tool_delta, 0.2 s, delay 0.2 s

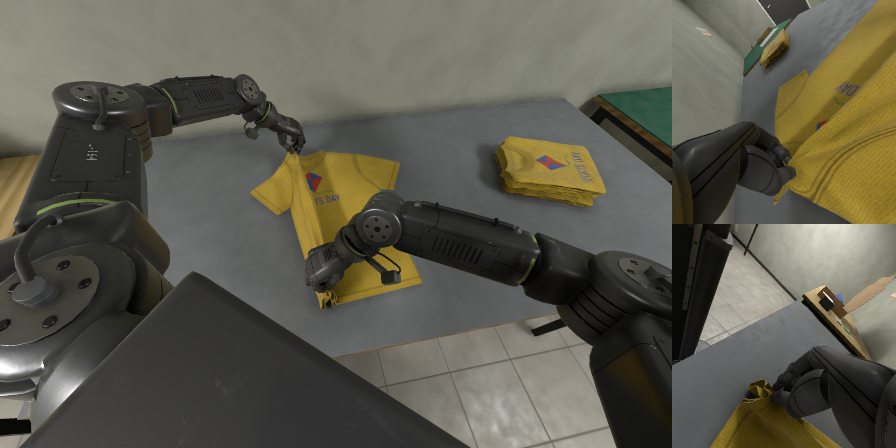R -20 496 196, 0 100 0, -97 0 -25, 0, tips 14 36 103, 18 47 106, 5 44 104, -11 39 103, -23 41 92. L -123 498 601, -3 100 7, -97 -1 -25, 0, tips 14 -36 102, 18 -49 105, 4 -48 105, -11 -43 103, -23 -44 92. Base. Head 30 55. Camera 561, 0 82 57, 100 0 0

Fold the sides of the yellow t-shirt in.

R500495495500500500501t504535477i497476487m499490495r500500500l500500500 L500495495500500500500t504467478i498523489m500510495r500501500l500500500 B500500500
